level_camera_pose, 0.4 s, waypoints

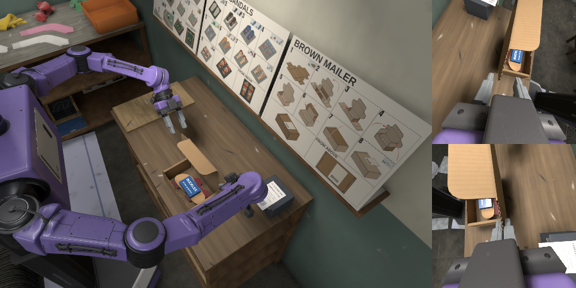R 18 912 534, -38 79 49, 80 1 60, 6. L -162 867 775, 34 76 -55, -78 -10 -62, 45. Base. Camera 1884, -1 78 62, 100 1 0
R505728384462579549580501560006 L459717444534576445422490438045 B500500500

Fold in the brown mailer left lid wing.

R505728384462579548580501560000 L460717444536579450420498440045
